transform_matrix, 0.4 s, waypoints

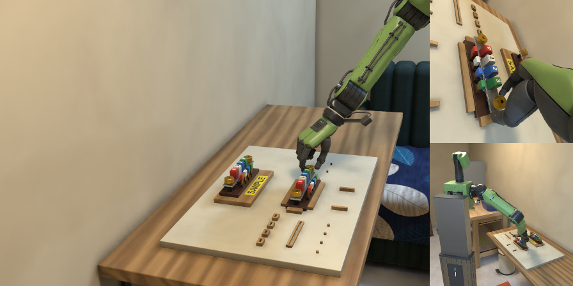R 268 -512 890, 3 -19 -98, 100 0 4, 17, tips 15 24 124, 15 69 125, 6 43 73, -10 40 65. Base. Camera 1132 647 1491, -42 -84 -34, -89 46 -5
matrix: 0.006 0.999 0.035 0.268 0.982 0.001 -0.189 -0.512 -0.189 0.035 -0.981 0.890; gripper: 0.017; thumb: 0.015 0.024 0.124; index: 0.015 0.069 0.125; middle: 0.006 0.043 0.073; ring: -0.010 0.040 0.065
base: 0.000 0.000 0.000

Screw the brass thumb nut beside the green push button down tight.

matrix: 0.011 0.999 0.035 0.268 0.982 -0.004 -0.188 -0.512 -0.187 0.036 -0.982 0.890; gripper: 0.014; thumb: 0.015 0.028 0.124; index: 0.015 0.065 0.125; middle: 0.006 0.044 0.074; ring: -0.010 0.040 0.066
